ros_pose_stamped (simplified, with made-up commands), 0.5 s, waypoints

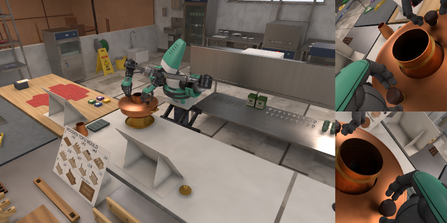R 480 -175 231, 0 -2 -100, 91 42 -1, 38, tips 15 20 124, 24 73 125, 7 73 125, -10 41 64, -22 40 58. L 476 31 234, -1 0 -100, -82 58 0, 37, tips 15 -21 124, 23 -73 125, 6 -73 126, -10 -41 63, -22 -40 57. Base. Camera 1579 1115 981, -68 -55 -48, -62 78 0
right_pose: {position: {x: 0.4801, y: -0.1750, z: 0.2314}, orientation: {x: 0.539, y: 0.842, z: -0.008, w: 0.003}}
right_gripper: {position: 0.0376}
right_thumb: {thumb_x: 0.0149, thumb_y: 0.0203, thumb_z: 0.1242}
right_index: {index_x: 0.0239, index_y: 0.0727, index_z: 0.1250}
right_middle: {middle_x: 0.0067, middle_y: 0.0730, middle_z: 0.1253}
right_ring: {ring_x: -0.0100, ring_y: 0.0411, ring_z: 0.0642}
right_little: {little_x: -0.0217, little_y: 0.0398, little_z: 0.0579}
left_pose: {position: {x: 0.4758, y: 0.0309, z: 0.2340}, orientation: {x: 0.459, y: -0.888, z: -0.002, w: 0.002}}
left_gripper: {position: 0.0373}
left_thumb: {thumb_x: 0.0150, thumb_y: -0.0207, thumb_z: 0.1245}
left_index: {index_x: 0.0234, index_y: -0.0729, index_z: 0.1251}
left_middle: {middle_x: 0.0065, middle_y: -0.0730, middle_z: 0.1255}
left_ring: {ring_x: -0.0102, ring_y: -0.0409, ring_z: 0.0635}
left_little: {little_x: -0.0218, little_y: -0.0398, little_z: 0.0574}
base: {forward: 0.0000, left: 0.0000, turn_left: 0.000}

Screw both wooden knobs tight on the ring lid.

right_pose: {position: {x: 0.4796, y: -0.1777, z: 0.2309}, orientation: {x: 0.013, y: 1.000, z: -0.003, w: 0.003}}
right_gripper: {position: 0.0381}
right_thumb: {thumb_x: 0.0142, thumb_y: 0.0199, thumb_z: 0.1242}
right_index: {index_x: 0.0239, index_y: 0.0728, index_z: 0.1250}
right_middle: {middle_x: 0.0068, middle_y: 0.0738, middle_z: 0.1253}
right_ring: {ring_x: -0.0099, ring_y: 0.0404, ring_z: 0.0662}
right_little: {little_x: -0.0209, little_y: 0.0388, little_z: 0.0596}
left_pose: {position: {x: 0.4790, y: 0.0300, z: 0.2335}, orientation: {x: 0.860, y: -0.510, z: 0.003, w: 0.001}}
left_gripper: {position: 0.0375}
left_thumb: {thumb_x: 0.0149, thumb_y: -0.0208, thumb_z: 0.1245}
left_middle: {middle_x: 0.0065, middle_y: -0.0722, middle_z: 0.1255}
left_ring: {ring_x: -0.0102, ring_y: -0.0399, ring_z: 0.0661}
left_little: {little_x: -0.0210, little_y: -0.0387, little_z: 0.0599}
base: {forward: -0.0001, left: 0.0000, turn_left: 0.000}
